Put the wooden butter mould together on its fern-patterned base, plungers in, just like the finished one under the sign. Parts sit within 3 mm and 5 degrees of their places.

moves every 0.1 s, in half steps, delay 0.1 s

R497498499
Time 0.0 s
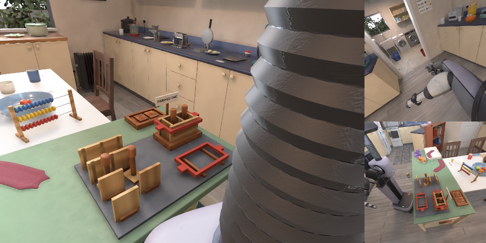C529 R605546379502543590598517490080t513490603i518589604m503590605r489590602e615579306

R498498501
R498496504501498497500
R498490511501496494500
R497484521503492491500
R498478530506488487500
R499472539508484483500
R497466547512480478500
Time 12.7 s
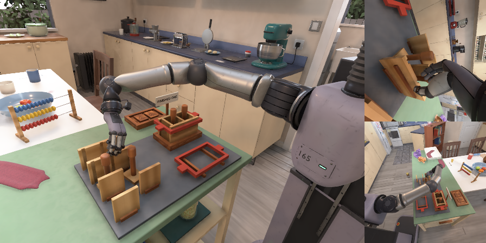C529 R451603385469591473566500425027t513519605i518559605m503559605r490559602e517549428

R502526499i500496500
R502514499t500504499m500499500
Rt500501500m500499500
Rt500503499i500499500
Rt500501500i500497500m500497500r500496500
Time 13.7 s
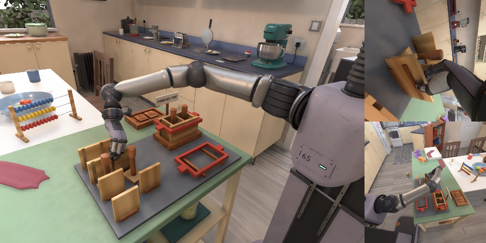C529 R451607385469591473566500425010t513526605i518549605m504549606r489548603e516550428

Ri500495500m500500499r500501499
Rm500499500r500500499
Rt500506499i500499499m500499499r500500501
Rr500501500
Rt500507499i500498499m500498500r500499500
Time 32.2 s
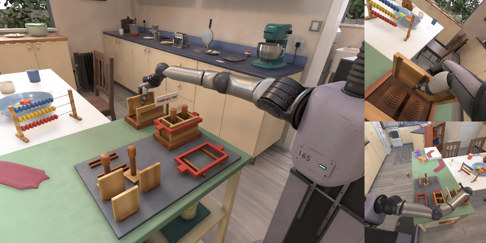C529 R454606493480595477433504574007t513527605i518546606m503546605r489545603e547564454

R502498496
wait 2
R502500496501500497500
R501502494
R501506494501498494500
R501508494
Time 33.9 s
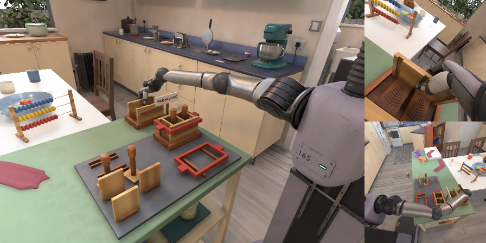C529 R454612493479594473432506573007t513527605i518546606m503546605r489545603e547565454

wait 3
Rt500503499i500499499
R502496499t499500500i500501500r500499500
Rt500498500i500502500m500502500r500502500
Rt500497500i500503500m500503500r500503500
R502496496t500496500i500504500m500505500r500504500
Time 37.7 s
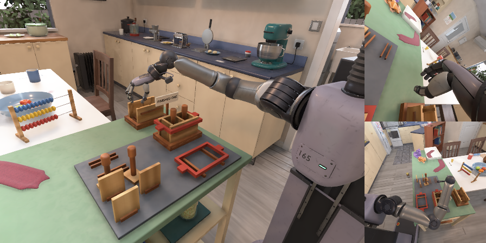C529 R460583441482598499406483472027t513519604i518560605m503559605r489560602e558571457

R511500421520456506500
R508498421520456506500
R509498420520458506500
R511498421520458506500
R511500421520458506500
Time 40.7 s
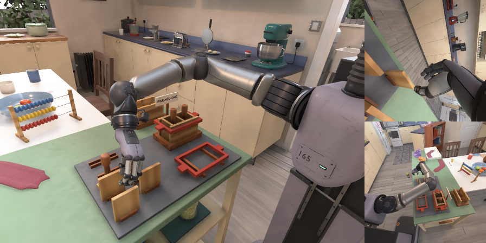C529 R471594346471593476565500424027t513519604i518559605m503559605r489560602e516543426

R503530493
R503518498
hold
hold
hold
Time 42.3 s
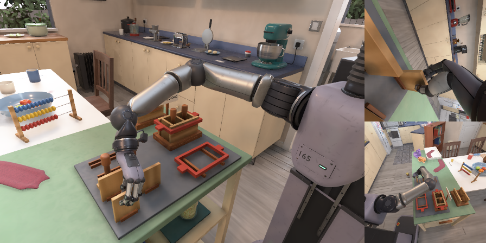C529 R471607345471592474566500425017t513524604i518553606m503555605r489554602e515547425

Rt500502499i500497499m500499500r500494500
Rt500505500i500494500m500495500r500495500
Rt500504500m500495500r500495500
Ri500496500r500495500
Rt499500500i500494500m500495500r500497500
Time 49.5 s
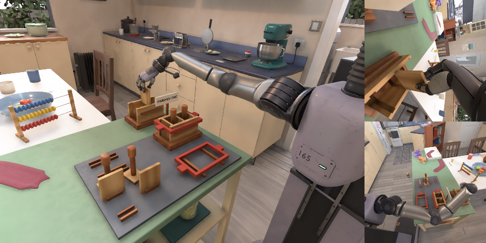C529 R461587483474591531423500436006t512526605i518545606m503546605r490547602e553566456

R501522497
R501540497
R502556499498500501500
R503566498e508526497
R503568498
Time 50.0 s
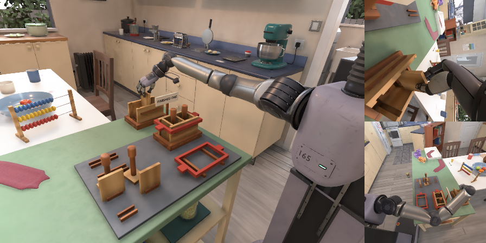C529 R461595483474592531423499436006t512526605i518545606m503546605r490547602e554567456

R501560497
R501548497
R501532497
R502520499
hold
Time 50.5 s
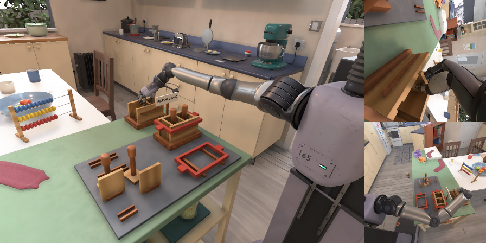C529 R461606483474592530423499436006t512526605i518545606m503546605r490547602e555572456

Rt501503499i500497499
Rt500501500i500499500
R501498497t500499500i500501500m500501500r500501500
Rt500498500i500502500m500503500r500503500
Rt500497500i500506501m500504500r500504500
Rt500496500i500505500m500505500r500505500
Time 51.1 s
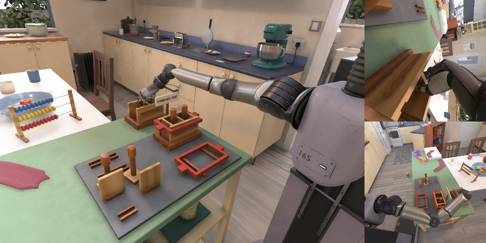C529 R461607484474592530423499436011t512524605i518547606m503549605r490549602e555572456

Rt500493499i500512499m500509500r500508500
Rt501497500r500508500
Ri500507499
hold
R501492497t500501500m500501501
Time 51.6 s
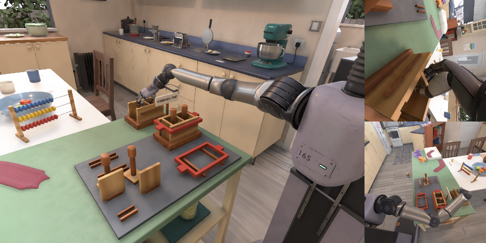C529 R461607483474592530423499436025t513520605i518558605m503557605r490558602e555572456

R501482497
R501462497t500499499i500501500m500502500r500502500
R501436494500498500500
R503410483500490500500r500501500
R507390467500478500500t500499500m500501500
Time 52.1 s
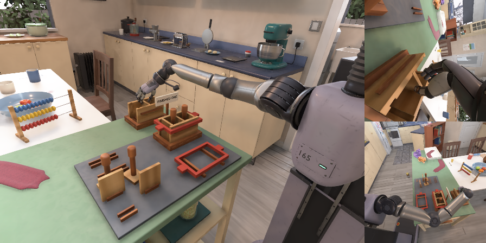C529 R461597483473592530424499435027t513519604i518559605m503559605r490560602e555569456

R513388444500466500500
R518400419500458500500e487490499
R521422398502454499500
R525444381502452499500
R526466373501450497500
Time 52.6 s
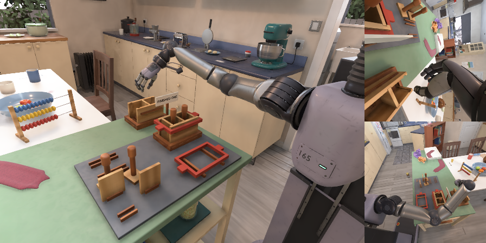C529 R464578466466591521446499416028t513519604i518559605m503560605r490560602e554567456

R528482367499450498500
R526492365499450498500
R527498363499450498500
R527500363499448498500
R527500363499448498500
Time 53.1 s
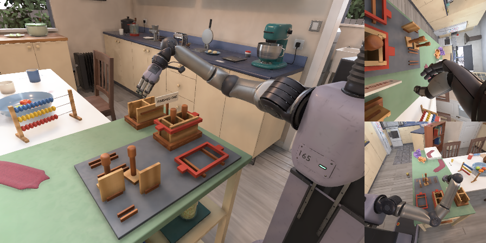C529 R469576441461592510475500403028t513519604i518559605m503560605r490560602e555568456

R527500363499450498500
R527500363499450498500
R527502363497450499500
R525502364497450499500
R525504364499450498500
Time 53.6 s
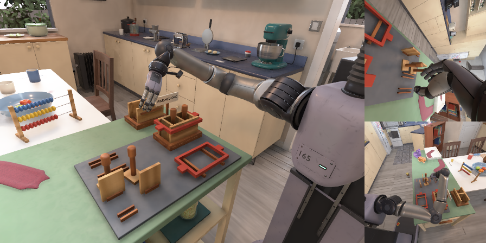C529 R476576409461592494515500401028t513519604i518559605m503560605r490560602e550565455

R525506364500450500500
R526516365500450500500
R526528368500450500500
R524546379500452500500
R520566396500454500500
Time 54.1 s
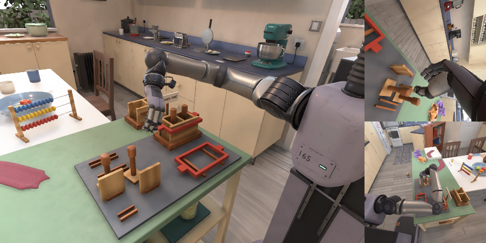C529 R481579384465592482547500412028t513519604i518559605m503560605r490560602e541557452

R515580421499460498500
R509582448499470498500
R505572471498482501500
R503554486
R503534493
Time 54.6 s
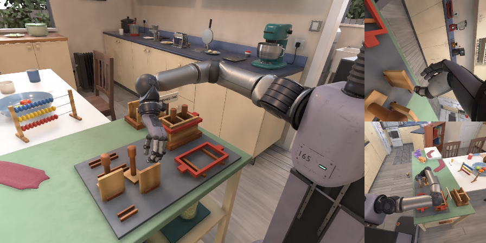C529 R483596370471592474566500425028t513519604i518559605m503560605r490560602e532551446

R503520498
R502510499
hold
hold
hold
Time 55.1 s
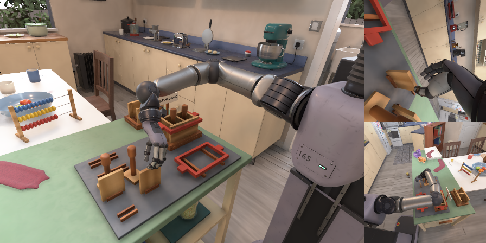C529 R483598370470592474566500425028t513519604i518559605m503560605r490560602e532551446

hold
hold
hold
R503500501
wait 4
R499510498
R499522498502500499500
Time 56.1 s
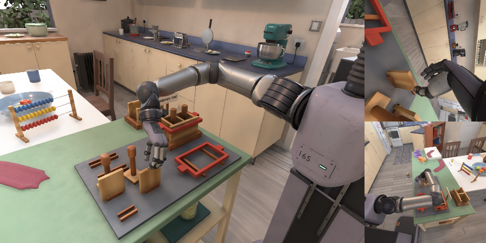C529 R483599370470592474566500425028t513519604i518559605m503560605r490560602e533551446

R499536498
R502542499t500504500i500496500m500496500r500495500
R502538499i500495500
R502528499t500504500m500496500r500494500
R502516499t500504500i500497500m500496500
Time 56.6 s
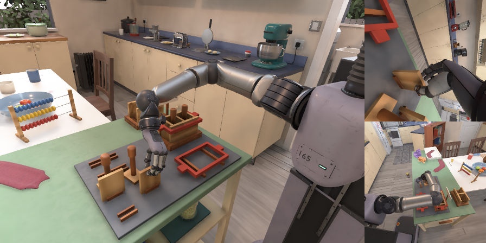C529 R483606370471592474566500425020t513522604i518555605m503556605r490555602e531552445

Rt500501500m500499500
Rt500501500
Rt500503500i500495500m500496500r500496500
Rt500504500r500494500
Ri500495500
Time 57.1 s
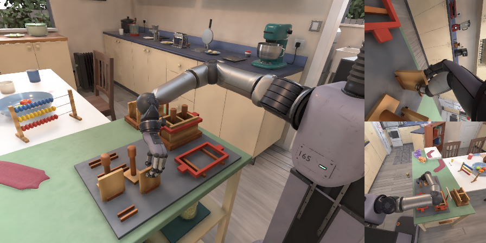C529 R483608370471592474566500425014t513525604i518552606m503553605r490552602e531552445

Rt500504500i500494500m500495500r500494500
Rt500504500i500495500m500495500r500494500
Rt500499500i500494500
Ri499499499m500495500r500500499
Ri499500499m500495500
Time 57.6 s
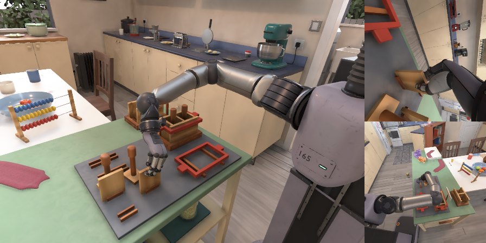C529 R483607370471592474566500425008t513525605i518546607m503546605r489545603e531552445

Rt500506499i499496499m500500499r500499499
Rm500502499r500499500
Rr500500501
Ri500498499r500499500
hold
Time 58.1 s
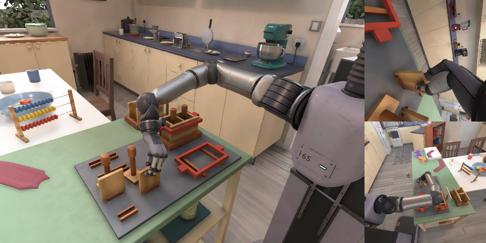C529 R483607370471592474566500425006t512526605i517545606m503546605r489545603e531552445

R501494497
R502486499
R502466499
R502442499500502500500
R501414502500508500500
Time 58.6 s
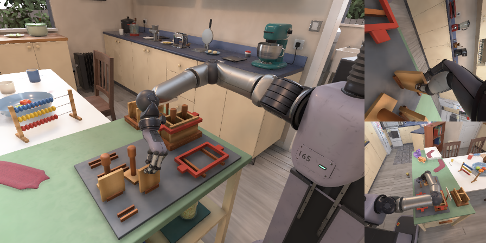C529 R483603370471592475566500425007t512526605i517544606m503546605r489545602e532551446

R502388506500516500500
R501372516500526500500
R500366526500534500500
R499368539500538500500
R497374554500540500500
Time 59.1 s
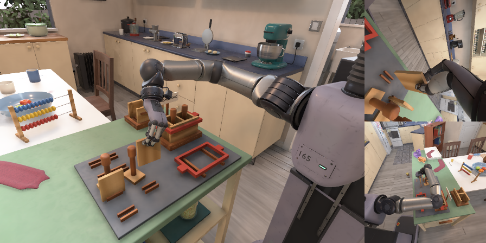C529 R483577374466592480551500414007t512526605i517544606m503546605r489545602e536552449

R496388574500540500500
R495404594500540500500
R493428613500540500500
R493452624500540500500
R491474633500542500500
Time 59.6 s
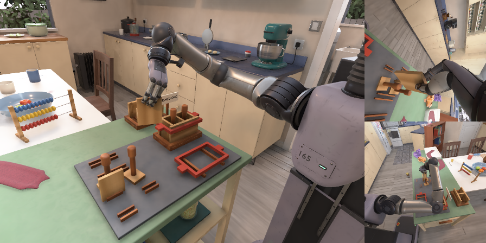C529 R481559392462592489527500404007t512526605i517544606m503546605r489545602e540556452

R491488635502542499500
R489496636502540499500
R489498636502540499500
R489500636500540500500
R490500638502540499500
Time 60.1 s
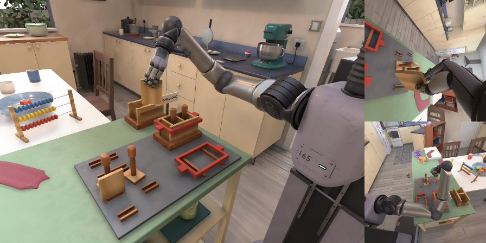C529 R479557421461592500497499400007t512526605i517544606m503546605r489545602e547564454

R490500638502540499500
R487500637503540501500
R487502637503542501500
R487500637503542501500
R487504637503540501500
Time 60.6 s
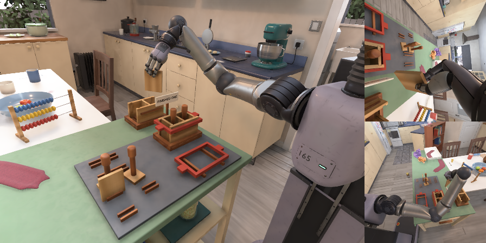C529 R476557454464592512465499406007t512526605i517544606m503546605r489545602e549565455

R487508637503540501500
R488520635503540501500
R487534630503540501500
R489554618503540501500
R489576600504538499500
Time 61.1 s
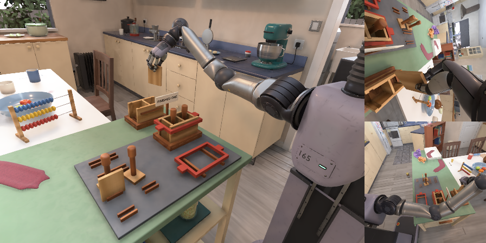C529 R473561480468592521442498419007t512526605i517544606m503546605r489545602e547561455

R493590576504534499500
R495592551504524499500
R498580525503516501500
R499562510
R499542503
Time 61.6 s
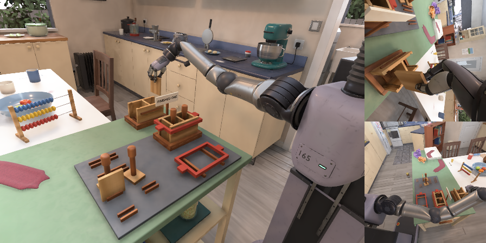C529 R472580494474592528427500432007t512526605i517544606m503546605r489545602e551566455

R500524500
R499512498
R501504497
hold
hold
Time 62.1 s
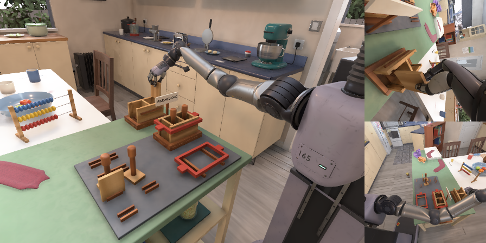C529 R472584494473592528426500432007t512526605i517544606m503546605r489545602e552568455

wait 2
Re506488506
Re515480509
Re519474511
Re518474510
Re515472509
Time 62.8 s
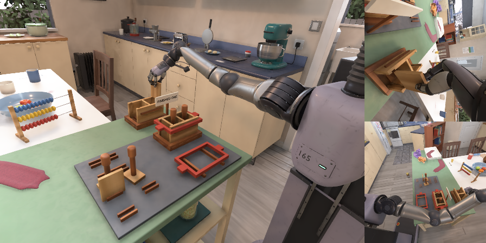C529 R472584494474592528426500432007t512526605i517544606m503546605r489545602e555564457

Re513472508
Re516472506
Re513472506
Re512474504
hold
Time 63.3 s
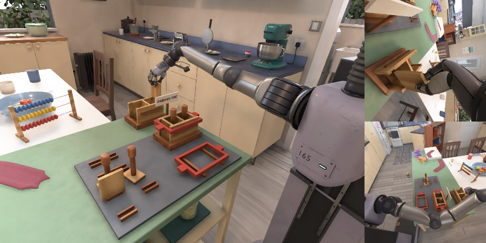C529 R472583494473592528426500432007t512526605i517544606m503546605r489545602e558559459

hold
hold
hold
R500500493503504498500
R499502491505506497500
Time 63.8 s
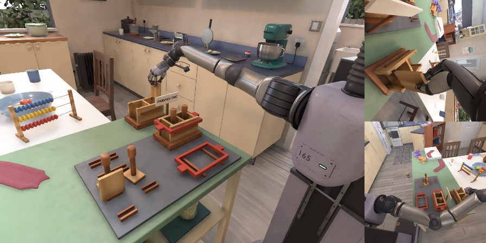C529 R472583494474592529426500433007t512526605i517544606m503546605r489545602e559558459

R498504489505506497500
R499506491503506498500
R498508494
R501508497
R501510497
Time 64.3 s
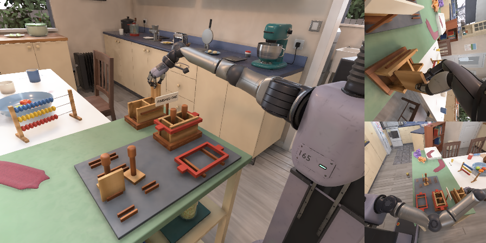C529 R472585493476592532424503435007t512526605i517544606m503546605r489545602e561558459

R501512497
R501510497
R501506497
hold
hold
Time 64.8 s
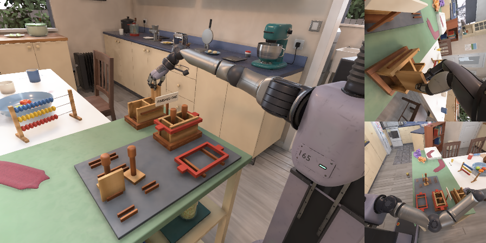C529 R472587493476592532424503435007t512526605i517544606m503546605r489545602e561559459

hold
hold
hold
R499498496
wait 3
R501508497
R501520497
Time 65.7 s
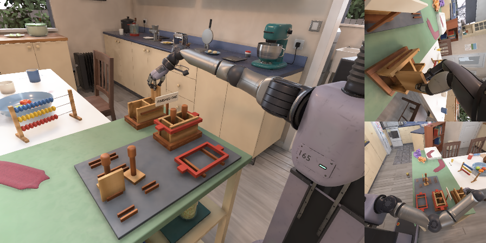C529 R472587493476592532424503435007t512526605i517543606m503546605r489545602e561559459

R501540497
R501556497
R501566497
R502566499
R502558499
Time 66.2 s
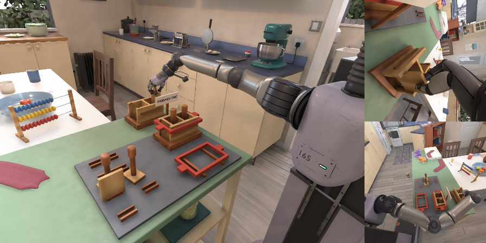C529 R472596493476592532424503436007t512525605i517543606m503546605r489545602e562561459

R501548497
R501534497498500501500
R501520497
R501510497
Rt500505499
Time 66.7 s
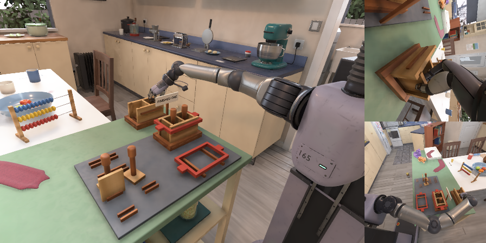C529 R472606493476592531424502435007t512525605i517543606m503546605r489545602e563563459

R501498497t500502500i500500501
Rt500499500i500501500m500501500r500501500
Rt500498500i500502501m500503500r500503500
Rt500497499i500503500m500504500r500504500
Rt500496499i499504500m500505500r500505500
